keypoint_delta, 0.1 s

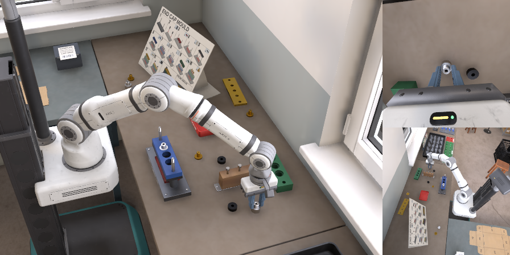R 214 1239 1062, 0 100 1, -95 0 -30, 25. Base. Camera 2015, 0 65 76, 100 0 0

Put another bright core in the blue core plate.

R500500500476501493524501508 B500500500
